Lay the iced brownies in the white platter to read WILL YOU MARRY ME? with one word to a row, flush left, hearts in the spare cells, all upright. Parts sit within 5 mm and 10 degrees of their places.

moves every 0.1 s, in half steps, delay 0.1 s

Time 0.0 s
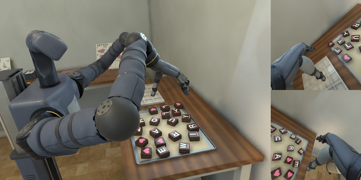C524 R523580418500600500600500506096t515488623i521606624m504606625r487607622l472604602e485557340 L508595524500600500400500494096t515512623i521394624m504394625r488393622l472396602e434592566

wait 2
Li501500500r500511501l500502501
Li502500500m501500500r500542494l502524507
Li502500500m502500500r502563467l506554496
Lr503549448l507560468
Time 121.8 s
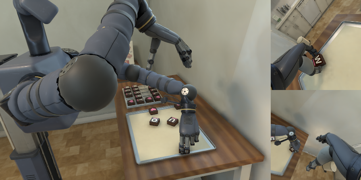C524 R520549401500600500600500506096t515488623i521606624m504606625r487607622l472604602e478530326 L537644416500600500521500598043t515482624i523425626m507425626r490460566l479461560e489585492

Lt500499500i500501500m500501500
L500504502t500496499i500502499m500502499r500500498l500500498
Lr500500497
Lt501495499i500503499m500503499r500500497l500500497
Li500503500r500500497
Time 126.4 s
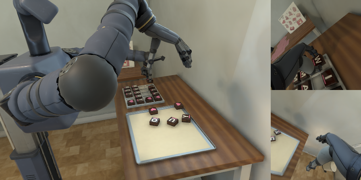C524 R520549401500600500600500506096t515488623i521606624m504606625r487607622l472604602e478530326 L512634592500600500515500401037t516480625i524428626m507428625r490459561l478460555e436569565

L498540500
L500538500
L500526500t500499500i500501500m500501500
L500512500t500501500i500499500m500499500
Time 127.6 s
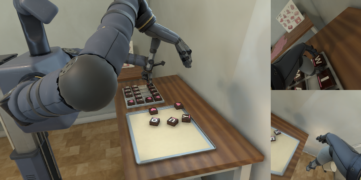C524 R520549401500600500600500506096t515488623i521606624m504606625r487607622l472604602e478530326 L512642592500600500515500401048t515485625i524423626m507423626r490459561l478460555e437572564

L505464481500510500500t500503500i500496500m500496500r500500502l500501502
L518466456500522500500t500502500l501501503
L530472430500536500500r500500502
L540484405500548500500r500500502l500500502e506492499
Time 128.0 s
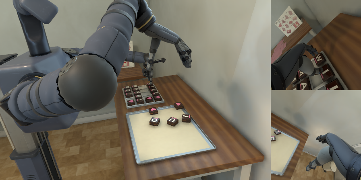C524 R520549402500600500600500506096t515488623i521606624m504606625r487607622l472604602e478530326 L514635585500600500502500400053t515487625i524419626m507419626r490459563l479461557e436570565

L547494388498556500500r500500502l500500502
L548498382500560500500r500500502
L549500380500562500500
L551500381498562500500m499500500
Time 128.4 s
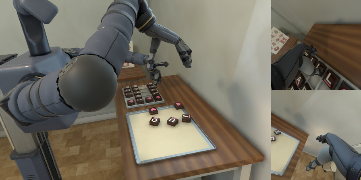C524 R520549401500600500600500506096t515488623i521606624m504606625r487607622l472604602e478530326 L525633561500600501460501408054t515488625i524419626m507419626r490459565l479461559e438570564

L551502381498560500500e535506484
L549502380500560500500e542506479
L551502381500562500500e545508475
L548508382498560500500e547510472
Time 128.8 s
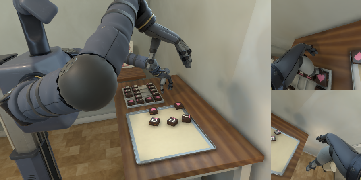C524 R520549401500600500600500506096t515488623i521606624m504606625r487607622l472604602e478530326 L536633534500600501423500436054t515488625i524419626m506419626r490459566l479461560e447572560

L545510388498556500500
L541510403500548498500
L533510424500540498500
L521510451498526500500
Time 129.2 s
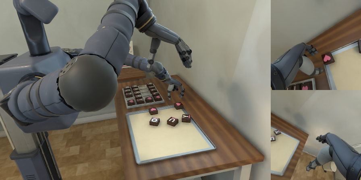C524 R521549401500600500600500506096t515488623i521606624m504606625r487607622l472604602e478530326 L546636512500600501404500472054t515488625i524419626m506419626r490459566l479461560e457575553

L511506473498514500500
L504502490
hold
hold
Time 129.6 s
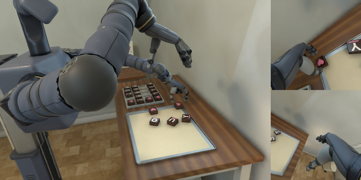C524 R520549401500600500600500506096t515488623i521606624m504606625r487607622l472604602e478530326 L549637506500600500402500481054t515488625i524419626m506419626r490459566l479461560e460576550

L498512500500500500500
L498526500t500496500i500504500m500504500
L500530500i500502500m500502500l500500499
L500526500t500497500i500503500m500503500l501500500
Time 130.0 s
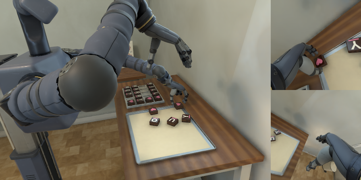C524 R520549401500600500600500506096t515488623i521606624m504606625r487607622l472604602e478530326 L548640506500600500402500481050t515486625i524421626m506421626r490459566l479461560e460577550

L500518500t500496500i500505500m500506500
L500512500t500496500i500506500
L500506500t500495500i500506500m500506500
Lt500499500i500501500m500501500
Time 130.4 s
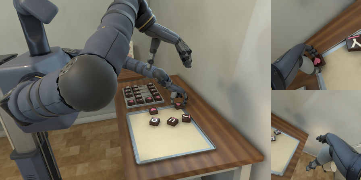C524 R520549401500600500600500506096t515488623i521606624m504606625r487607622l472604602e478530326 L549644506500600500402500481042t515482625i524426626m506426626r490459566l479461559e461579549

Lt500495499i500502499m500502499r500500499l500500499
L498504500r500500497l500500498
Lt500495499i499503499m500504499l500500497
Lr500500497
Ll500499498
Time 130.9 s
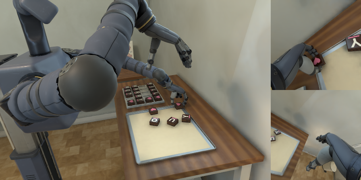C524 R520549401500600500600500506096t515488623i521606624m504606625r487607622l472604602e478530326 L549644506500600500402500481040t515481624i523426625m506426625r490459563l479461557e461579549

Li500503500r500499498
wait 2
L498498500
L498488500
L498474500e499482506
L497460504500506500500
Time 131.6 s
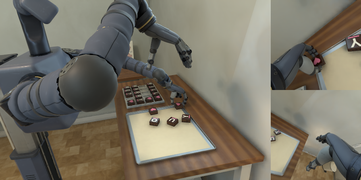C524 R521549401500600500600500506096t515488623i521606624m504606625r487607622l472604602e478530326 L548643506500600500402500481038t515480624i524427625m506427625r490459561l479460555e460579550

L489454504500514500500
L476458512500530500500
L462464520500548500500
L449478526500562500500
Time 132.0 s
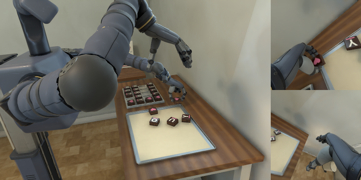C524 R521549401500600500600500506096t515488623i521606624m504606625r487607622l472604602e478530326 L546635507500600500400500493038t515480624i524428625m506428625r490459561l479460555e457574554

L442492529500570502500e441470539
L442498529500572502500e446474531
L447498527498570500500e451486524
L447502527498568500500
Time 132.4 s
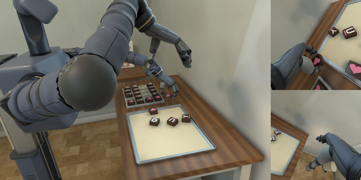C524 R520549402500600500600500506096t515488623i521606624m504606625r487607622l472604602e478530326 L534632513500600501409499542038t515480624i524428625m506428625r490459561l479460555e444568562

L444502529500570502500
L442500529500576502500
L438500532498580500500
L432500533498586500500
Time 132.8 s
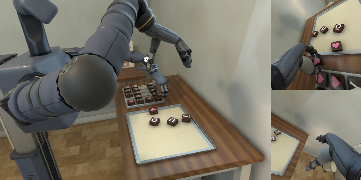C524 R520549401500600500600500506096t515488623i521606624m504606625r487607622l472604602e478530326 L522632519500600501444499583038t515480624i524428625m506428625r490459561l479460555e437568565

L430500533500588502500
L429500535500588502500e509498497
L429502535502590502500e509496497
L429500535502590502500e509498497
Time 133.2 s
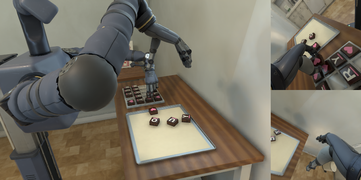C524 R520549401500600500600500506096t515488623i521606624m504606625r487607622l472604602e478530326 L506632526501600500506500600038t515480624i524428625m506428625r490459561l479460555e436568565

L429502535502588502500e504500499
L431502537502588502500e502492500
L431504537502588502500e493492503
L431506535502586502500e485494506
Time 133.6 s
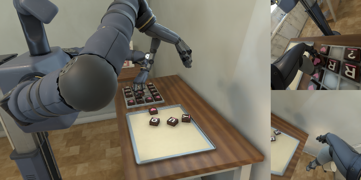C524 R520549401500600500600500506096t515488623i521606624m504606625r487607622l472604602e478530326 L491632534501600499566500575038t515480624i524428625m506428625r490459561l479460555e436567565

L438508530504576503500e485494506
L451508526504562503500
L466506519502544502500
L480504509502526502500
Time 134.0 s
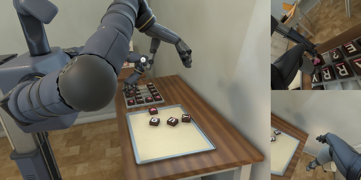C524 R520549401500600500600500506096t515488623i521606624m504606625r487607622l472604602e478530326 L478633540501600500596499527038t515480624i524428625m506428625r490459561l479460555e432566566

L489502504502512500500
hold
hold
L500516498
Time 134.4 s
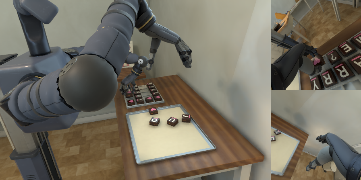C524 R520549401500600500600500506096t515488623i521606624m504606625r487607622l472604602e478530326 L475634542500600500599500515038t515480624i524428625m506428625r490459561l479460555e430566567

L500534498t501496500i500502500
L500540500
L500538500t501497500
L500526500t500499500i500501500m500501500
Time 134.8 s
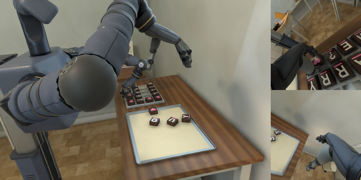C524 R520549401500600500600500506096t515488623i521606624m504606625r487607622l472604602e478530326 L475640541500600500599500515037t516480624i524428625m506428625r490459561l479460555e432567566

L498512500t499501500i500499500m500499500
Lt499502500i500497500m500497500
Lt500503500i500496500m500496500
hold
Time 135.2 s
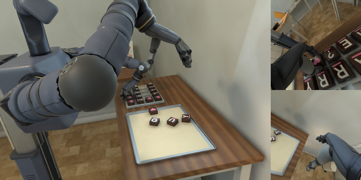C524 R520549401500600500600500506096t515488623i521606624m504606625r487607622l472604602e478530326 L475643541500600500599500515040t515482625i524427626m506427625r490459561l479460555e432568566

Lm500499500
hold
hold
hold
L500488500
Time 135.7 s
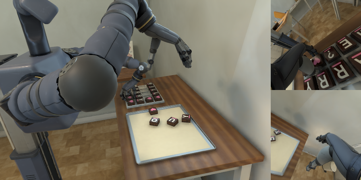C524 R520549401500600500600500506096t515488623i521606624m504606625r487607622l472604602e478530326 L475644541500600500599500515045t515483625i524424626m506424625r490459561l479460555e432568566

L500478498
L505468495m500499500r500500502l500500502
L510464488t500503500i500496500m500496500r500501503l500501502
L524468468500498500500t500504500m500495500r500501503l500501503
